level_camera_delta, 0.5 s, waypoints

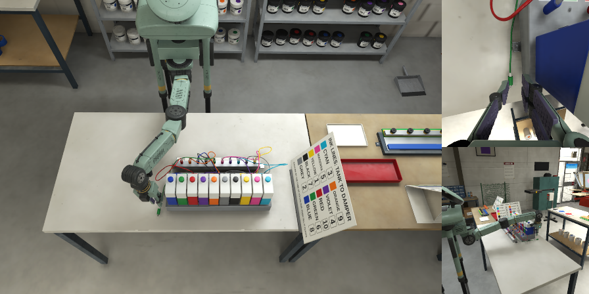R -249 1344 509, 21 98 -4, 98 -21 -8, 24. Base. Camera 1434, 2 86 51, 100 -3 0

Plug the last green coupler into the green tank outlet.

R500569497500498500500
